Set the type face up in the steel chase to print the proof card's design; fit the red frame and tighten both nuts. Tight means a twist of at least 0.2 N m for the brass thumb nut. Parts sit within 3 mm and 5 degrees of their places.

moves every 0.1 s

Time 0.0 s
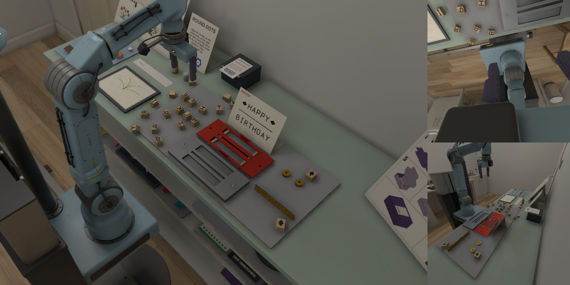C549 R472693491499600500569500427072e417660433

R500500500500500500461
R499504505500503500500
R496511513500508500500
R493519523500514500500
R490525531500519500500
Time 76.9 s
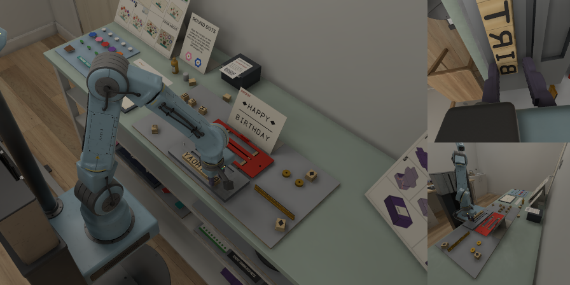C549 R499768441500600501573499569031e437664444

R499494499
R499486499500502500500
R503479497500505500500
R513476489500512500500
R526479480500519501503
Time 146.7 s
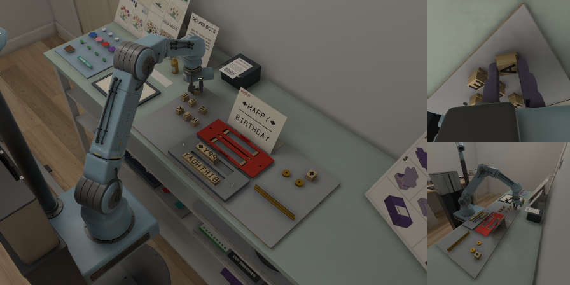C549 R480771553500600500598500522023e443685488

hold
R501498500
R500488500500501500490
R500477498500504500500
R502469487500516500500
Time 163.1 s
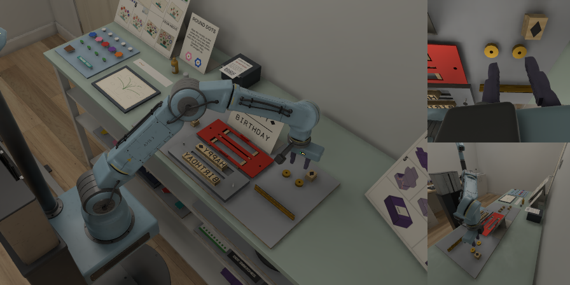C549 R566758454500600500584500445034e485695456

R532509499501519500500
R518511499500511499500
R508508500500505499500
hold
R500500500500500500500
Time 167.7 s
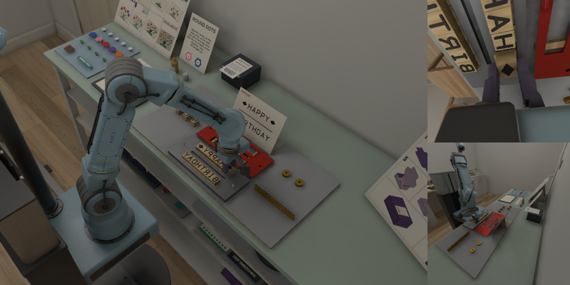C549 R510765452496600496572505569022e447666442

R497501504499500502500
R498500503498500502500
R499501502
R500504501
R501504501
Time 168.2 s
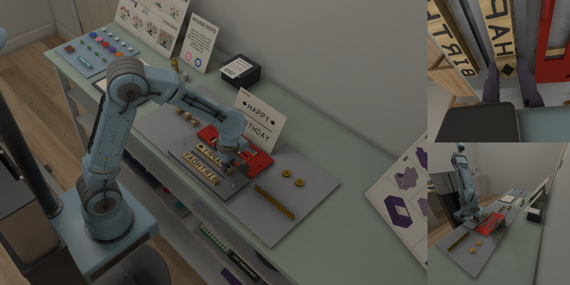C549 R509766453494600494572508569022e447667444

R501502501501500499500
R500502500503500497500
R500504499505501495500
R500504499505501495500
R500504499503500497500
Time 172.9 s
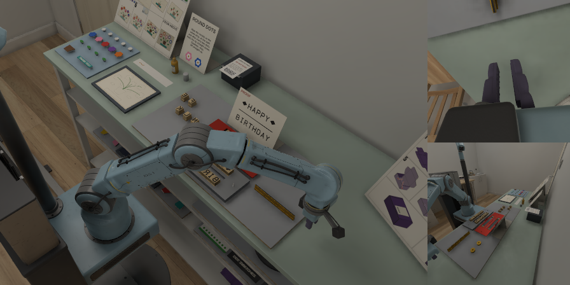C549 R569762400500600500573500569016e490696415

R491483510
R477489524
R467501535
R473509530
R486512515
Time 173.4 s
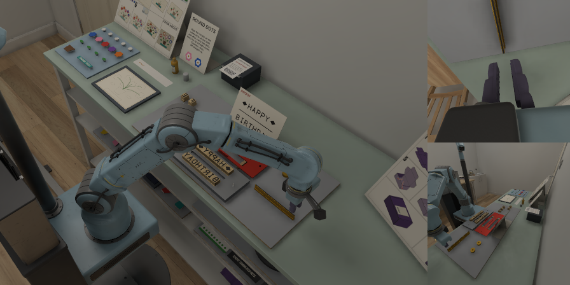C549 R557760412500600500573500569016e479685421

R495510505
hold
hold
hold
R493503510
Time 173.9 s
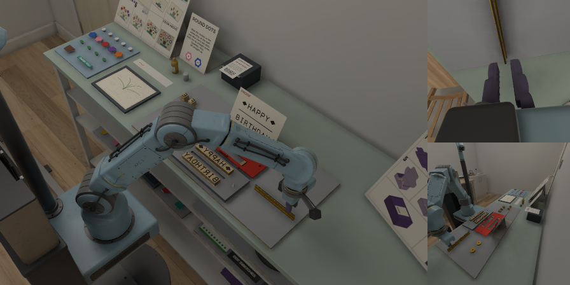C549 R555763414500600500573500568016e479684422

R484506520
R480508524
R480511521
R485513517501500500500
R492513511
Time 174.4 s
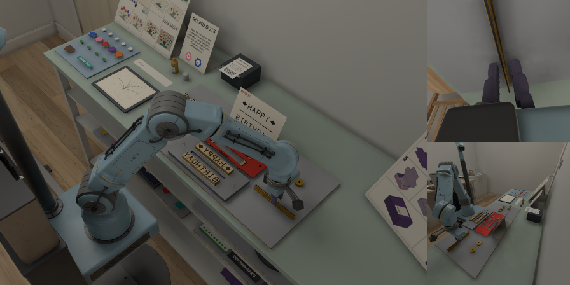C549 R546768425500600500573500568016e474680426

R498510505
R501506503
R501503501
hold
R500500501500500500484
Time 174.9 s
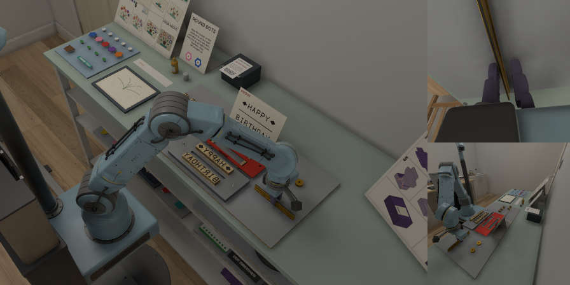C549 R546771426500600501573500568016e474680427

hold
R500500500
hold
hold
hold
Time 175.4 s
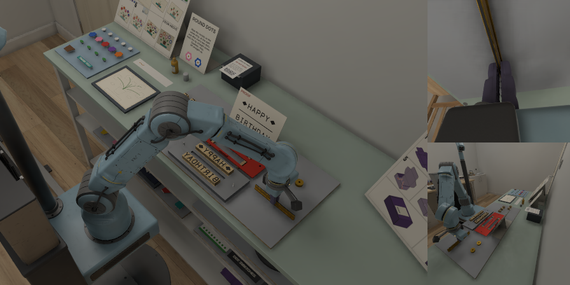C549 R546771426500600501573500569003e474680427

R500499500
R500490500
R499478500
R494467504
R487463509
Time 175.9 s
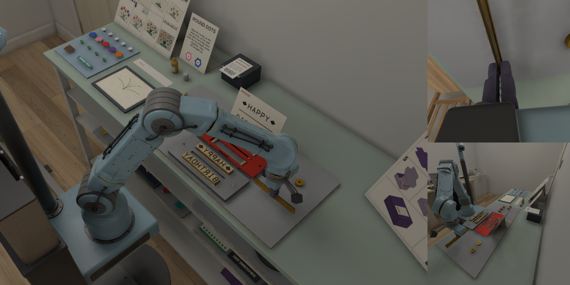C549 R545760427500600501573499569003e471677427

R473473518
R461488526
R456498531
R455502531
R454503531
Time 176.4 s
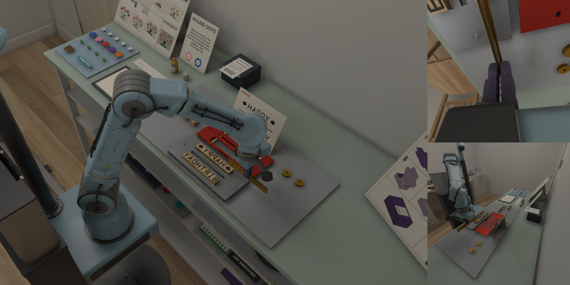C549 R523756442500600500573500569003e453668432

R454502531
R455502531
R455503531
R459504528
R466505523
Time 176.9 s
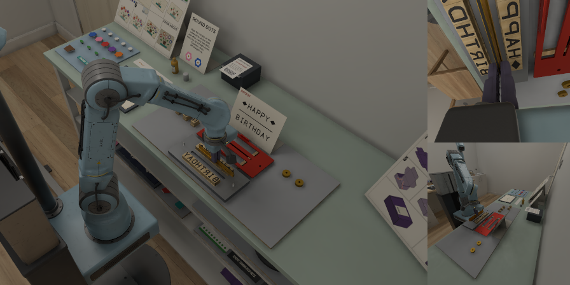C549 R499758457500600500573500568003e436662434

R477508516
R488510509
R495508504
R498502501501500500500
hold
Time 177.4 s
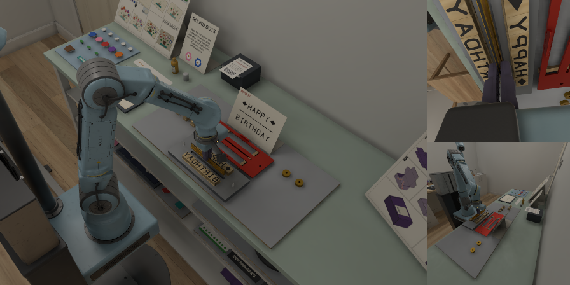C549 R494761461500600501573499568003e433662435

hold
R500504501498500503500
R500507501496500505500
R501509501494499509500
R501508500492499511500
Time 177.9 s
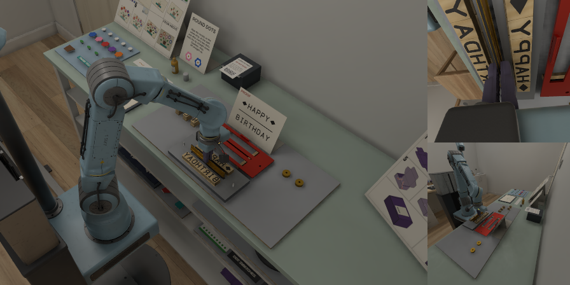C549 R494764461490599494572512569003e439663437

R501508501494500508500
R500505500
R501502499500500501500
R502501498
R501501499499500499500
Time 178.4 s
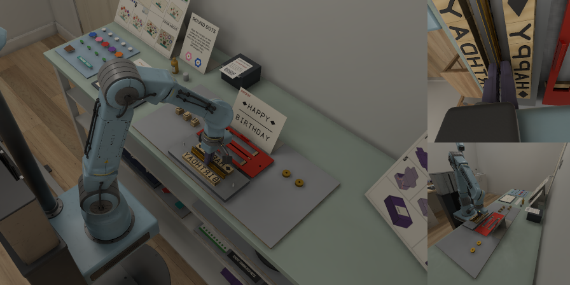C549 R495766461485598490571518568003e444665439

R501502499498500497500
R501502500
R502501500500500498500
R501502500504500495500
R501503499508500491500
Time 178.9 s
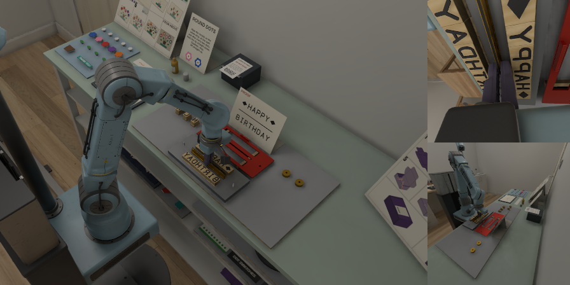C549 R494768461491599492572512568003e443665439

R500503499508500491500
R500503499506500493500
R500502499503500496500
hold
hold
R500500500500500500500
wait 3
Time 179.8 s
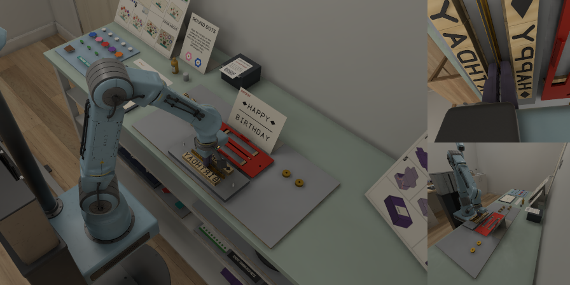C549 R494768461500600500573500569003e438663436

R500500500500500500510
R500500500500500500503
hold
R501498500
R502496501
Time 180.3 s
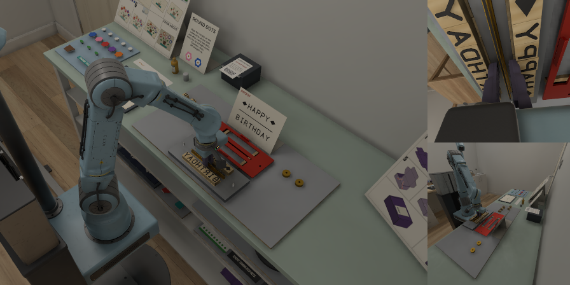C549 R494768460499600500573501569014e438663436

R502492501
R502488501
R501485501500503499500
R500483501500508500500
R502485503501519500500
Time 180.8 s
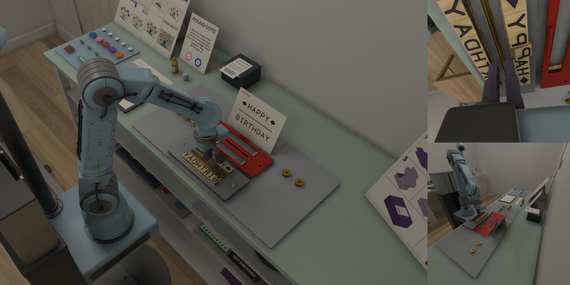C549 R494760461500600500579500562008e433662435

R503490504501531500508
R505494506500540500500
R506496508500544500500
R506497510500546500500
R506499510500545500500
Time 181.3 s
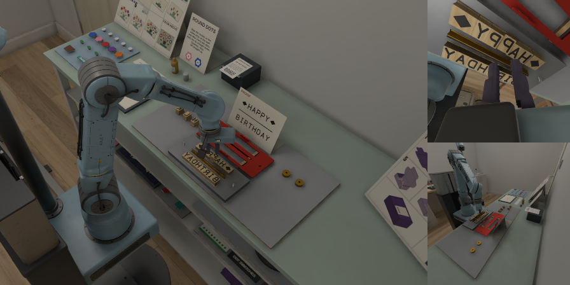C549 R497758465500600500599500488016e434662436

R507500510500546500500
R507501510501546500500
R506502510501546500500
R507502510500546500500
R507502510500546500500
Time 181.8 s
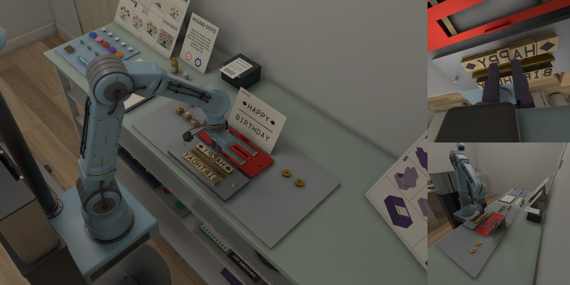C549 R501758470500600500556500417016e438663440

R506502510500546500500
R506502509501546500500
R507503510501546500500
R507504509500546500500
R506504509500546500500
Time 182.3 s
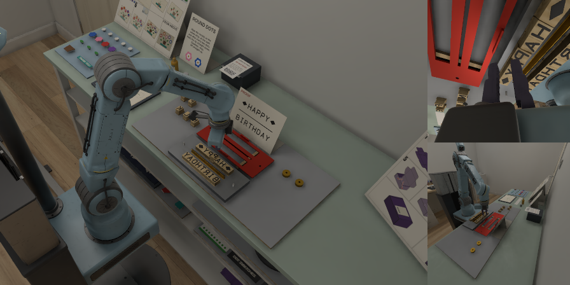C549 R504760476500600500472500404016e441665445

R505504508501542500500
R505505507501537500500
R503506505500526500500
R502508503500516500500
R501506501500509500500
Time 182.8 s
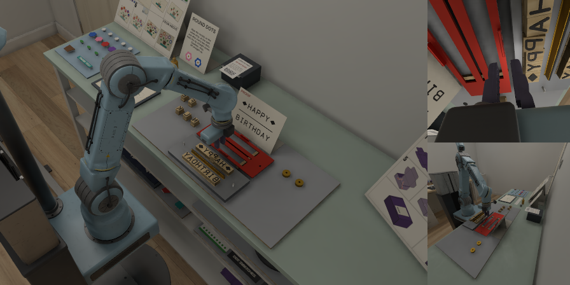C549 R506763478500600500428500430016e444667450

hold
hold
R504506496
R508511492501499501500
R507514492
